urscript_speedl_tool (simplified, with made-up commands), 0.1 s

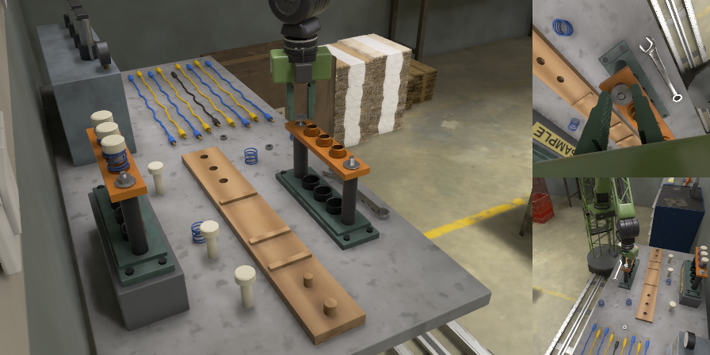R 52 443 925, 0 100 0, 100 0 9, 28. Base. Camera 600, -2 53 85, 100 4 0

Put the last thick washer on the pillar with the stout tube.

speedl(in_tool([0.000, 0.001, 0.021, 0.00, 0.00, 0.00]), a=5)
rq_move(210)
set_base([0.000, 0.000, 0.00])
